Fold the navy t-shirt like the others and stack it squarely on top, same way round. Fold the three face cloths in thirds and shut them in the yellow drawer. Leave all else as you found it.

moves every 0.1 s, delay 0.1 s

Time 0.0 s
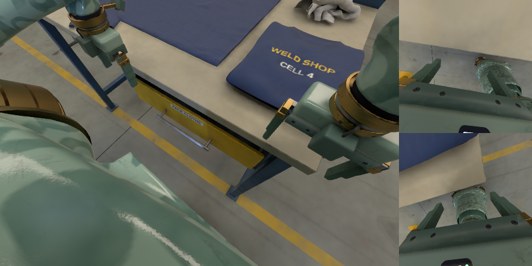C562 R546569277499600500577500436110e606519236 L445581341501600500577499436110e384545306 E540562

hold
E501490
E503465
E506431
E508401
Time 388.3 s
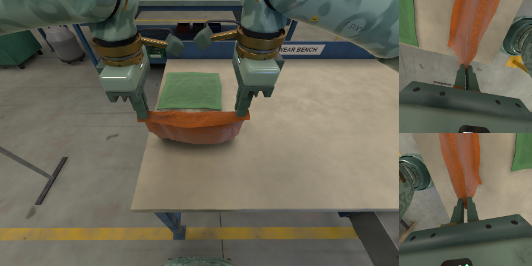C552 R524558314500600499499501600009e592522298 L471560313500600499502499400004e403514292 E500552

R501487487 L501487487
R501488487 L500487487
R501488486 L501488487
R501488486 L501488487
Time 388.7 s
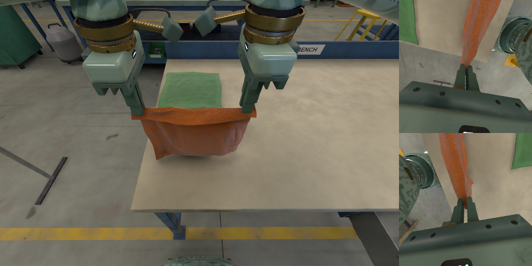C552 R524553309500600499499501600009e593516296 L471554308500600500501500400004e402509290 E500552

R501487487 L501487487
R501488488 L500488487
R500493492 L500493492
hold
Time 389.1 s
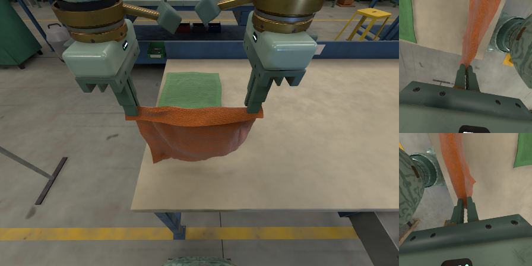C552 R525547304500600500499500600009e594511295 L471549303500600499501499400004e402505288 E500552

hold
hold
L500499499
hold
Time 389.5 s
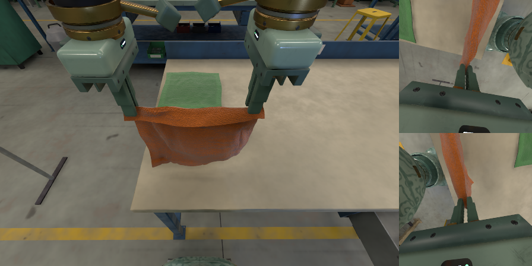C552 R525547303500600499499501600009e594511295 L471549302500600499501499400004e402505288 E500552

R500500499
L500499499
hold
hold
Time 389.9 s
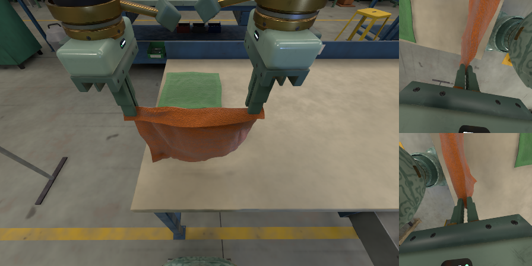C552 R525547303500600499499501600009e594511295 L471549302500600499501499400004e402505288 E500552

hold
hold
hold
hold
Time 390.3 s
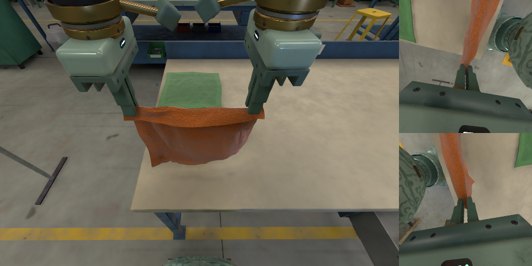C552 R525548303500600499499501600009e594511295 L471548302500600499501499400004e402505288 E500552

hold
hold
hold
hold
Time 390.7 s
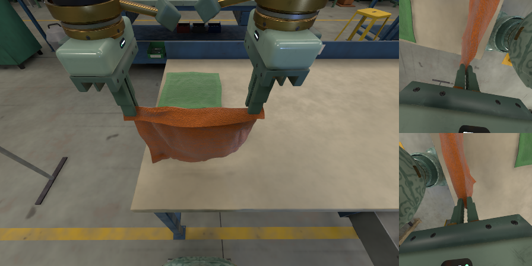C552 R525548303500600499499501600009e594511295 L471549302500600499501499400004e402505288 E500552

hold
hold
hold
hold
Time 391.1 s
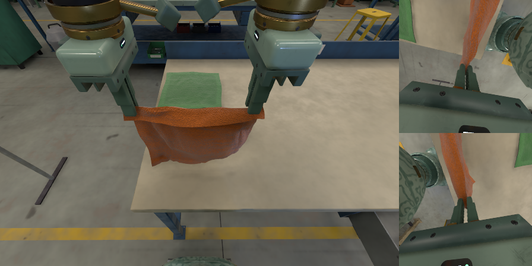C552 R525548303500600499499501600009e594511295 L471549302500600499501499400004e402505288 E500552

hold
hold
hold
hold
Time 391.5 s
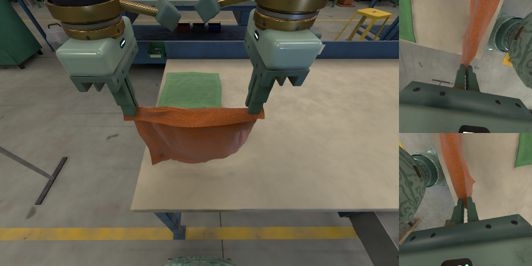C552 R525548303500600499499501600009e594511295 L471549302500600499501499400004e402505288 E500552

hold
hold
hold
hold
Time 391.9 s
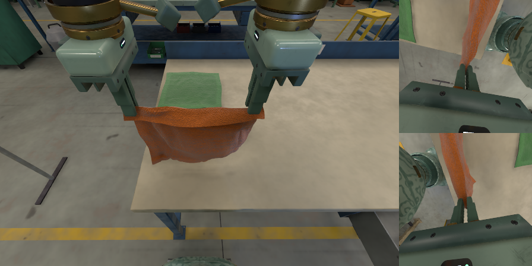C552 R525548303500600499499501600009e594511295 L471549302500600499501499400004e402505288 E500552

hold
hold
R501502494 L501502494
R502504488 L501505489
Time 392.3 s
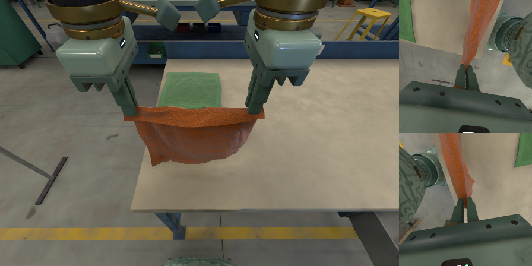C552 R525548303500600499499501600009e594511294 L471549302500600499501499400004e402505288 E500552

R502505486 L501505486
R502505487 L501505486
R501505487500499500500 L501505487500499499500
R501505488 L501505489
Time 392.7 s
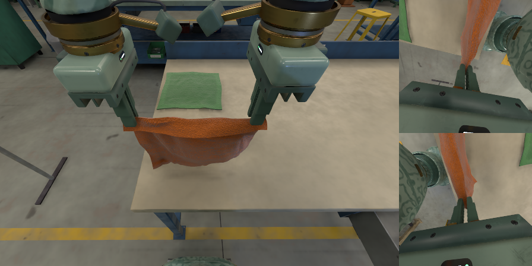C552 R525550297500600500499500600009e596512294 L472551297500600500502500400004e401505287 E500552

R501506496500500500500 L501506496500500500500e501507504
R501507505 L501507505
R501508510e500512504 L501508510
R500508511 L500508511
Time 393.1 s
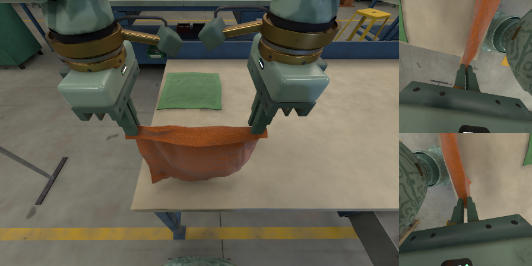C552 R526553297500600500498500600009e596515295 L472554297500600500502500400004e401509289 E500552

R500506515 L500506514
R500504518 L499505517
R499504520 L499505520
R499504521 L500505521
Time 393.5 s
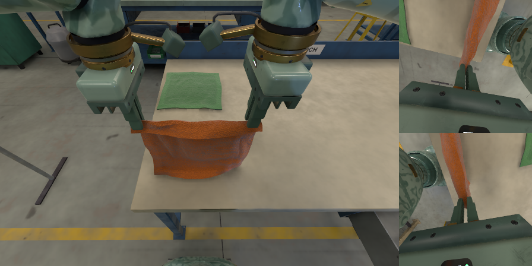C552 R526556304500600499498501600009e595519296 L472557303500600499502499400004e402512291 E500552

R499504521 L500504521
R500505520 L500505520
R500509520 L499508520
R499512521 L499512520
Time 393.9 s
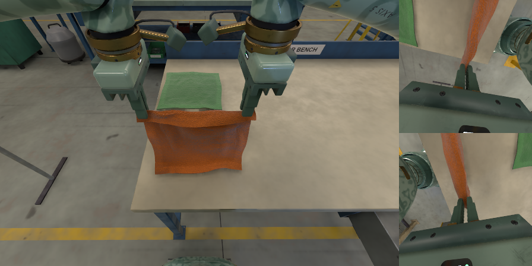C552 R526558312500600499498501600009e594521297 L472559312500600499502499400004e403514292 E500552

R499513521501500500500e495517505 L500513519
R499514520e494519505 L500514519
R500514520 L500514519
R500515521 L500514520
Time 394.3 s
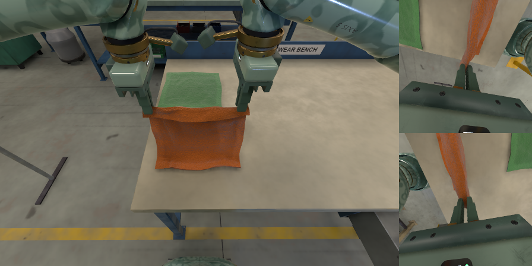C552 R525565323501600499498501600009e591530300 L472566322500600499502499400004e406521296 E500552

R499517521 L500516519501500500500
R499520521 L499520519
R499522521 L499521519
R499523522501500501500 L500521520
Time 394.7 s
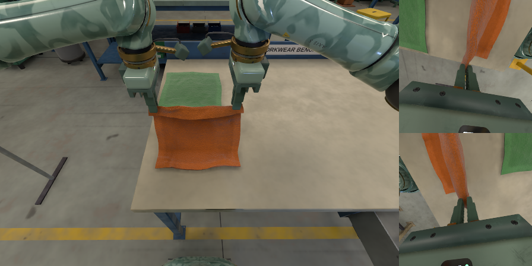C552 R525572331501600499498501600009e588535301 L472573329500600500502500400004e407526297 E500552

R499523522 L500521520
R499522521 L500521519
R499522519e488522501 L500521517
R500522518 L499520515
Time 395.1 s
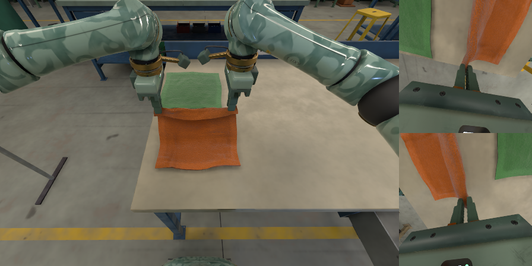C552 R525582340500600499498501600009e584544302 L472582338500600499502499400004e411533300 E500552

R500523517 L500520514
R499522517 L500520514
R499522517 L500520515
R499521516 L500519514
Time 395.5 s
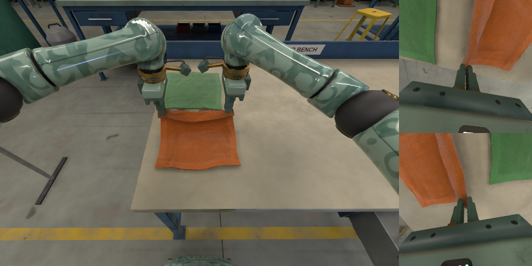C552 R525593348500600499498501600009e579552302 L471591345500600500502500400004e414540301 E500552

R500513510 L500512508
R500503503
hold
hold
